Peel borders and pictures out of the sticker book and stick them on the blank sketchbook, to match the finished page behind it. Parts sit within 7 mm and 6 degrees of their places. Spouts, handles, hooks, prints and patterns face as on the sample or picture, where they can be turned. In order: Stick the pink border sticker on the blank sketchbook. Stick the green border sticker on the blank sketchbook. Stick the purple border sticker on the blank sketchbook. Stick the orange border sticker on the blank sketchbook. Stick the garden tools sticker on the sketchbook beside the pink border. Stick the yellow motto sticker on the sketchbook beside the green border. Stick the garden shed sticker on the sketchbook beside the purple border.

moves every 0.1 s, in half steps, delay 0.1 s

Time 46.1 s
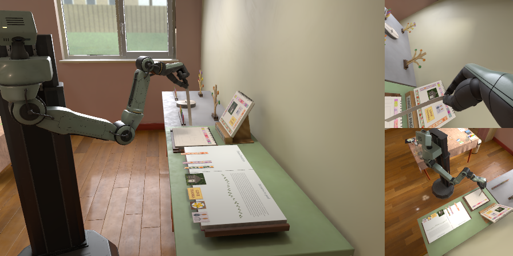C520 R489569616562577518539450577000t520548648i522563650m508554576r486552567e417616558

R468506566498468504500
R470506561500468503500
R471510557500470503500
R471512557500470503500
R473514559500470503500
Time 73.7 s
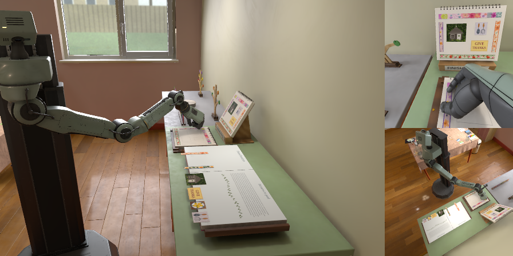C520 R504635642492583556598516491019t520532649i519587651m508552590r486548580e415617560

R483438442502502484500i500497499
R478442436502500484500i501493499
R475458433503500483500i501493499
R474480426503500480500
R468494420503500477500
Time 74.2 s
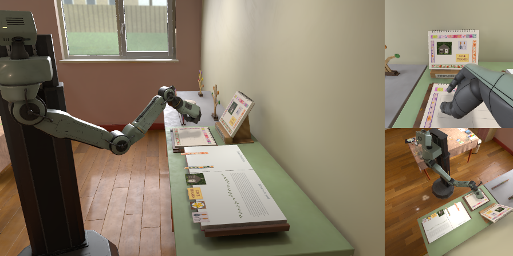C520 R499622627505581558599502490016t520532649i520582650m508552590r486548580e412628554

R464496413504502475500
R460496408504502472500
R457496403505502470500
R455498397507502469500
R453500395505500468500
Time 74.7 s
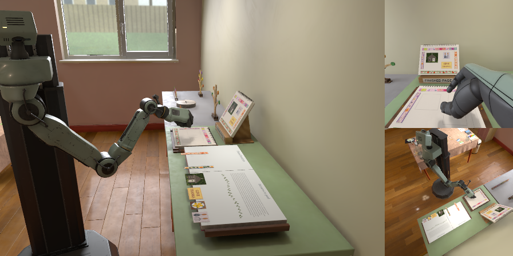C520 R489620599529573562595473487016t520532649i520581650m508552590r486548580e395654535

R453500395504502466500
R458500394505502465500
R461500394507502466500
R465502396507502466500
R469502400507502466500
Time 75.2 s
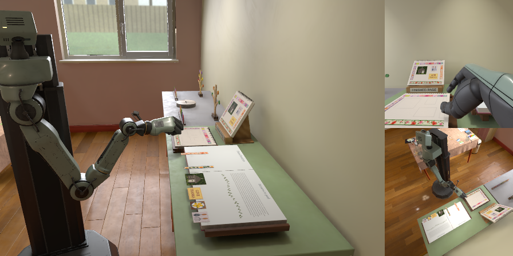C520 R480620573549559564584448484016t520532649i520581650m508552590r486548580e377667518

R476502405507502469500
R486504409505502470500
R494504415505502473500
R502506424505502476500
R510516435503502480500
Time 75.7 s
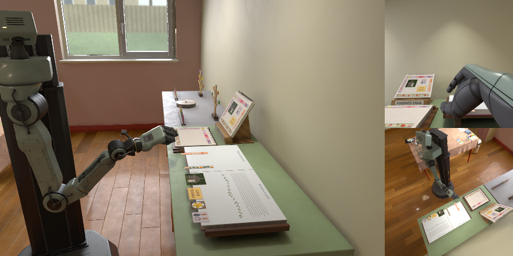C520 R477619548564540566566428480016t520532649i520581650m508552590r486548580e355673505

R514528442503502483500
R514534448503502486500
R515536455503502489500
R514538459502502490500
R509530469500500492500
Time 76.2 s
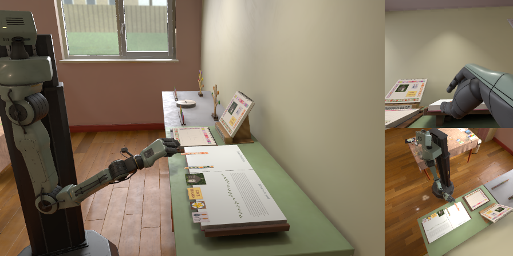C520 R481628533570528566554419476016t520532649i520581650m508552590r486548580e349674503

hold
R501502499
hold
hold
R510500502t500503500i501497500
R518502502t500504500i501495500
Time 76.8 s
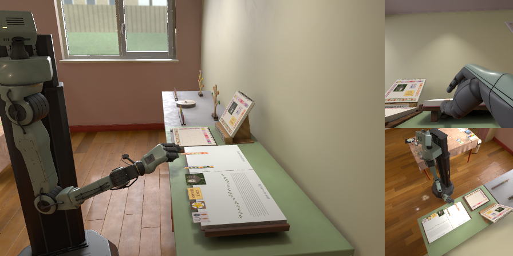C520 R482630531570527566553418477016t520532649i520581650m508552590r486548580e348674503

R523504503t500504500
R525506504t500504500i500495500
R524504502t500504500i500495500
R518504502t499504500i500495500
R510502502t499504500i500495500
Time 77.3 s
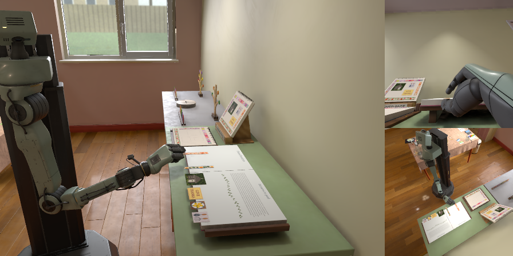C520 R489631532570527566553418477006t520538649i521574650m508552590r486548580e355673502

R504500502500502500500t500504500i501495500
Rt500504500i501495500
Rt500504500i501495500
Rt500504500i500495500
Rt500505500i500495500
